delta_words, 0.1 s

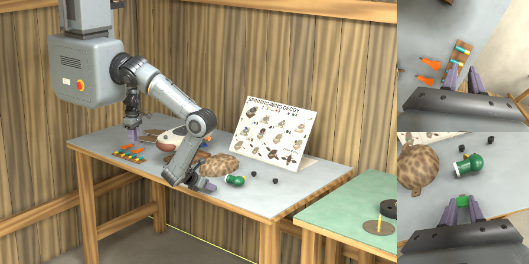R 40 1121 2427, 63 56 55, 66 0 -75, 29. L -329 1027 2781, 0 100 0, -45 0 -89, 27. Base. Camera 1941, 0 34 94, 100 1 0

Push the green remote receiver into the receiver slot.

R up 18 away 14 tipaway 1 cw 1 tipleft 1 close 29 L right 0 B500500500
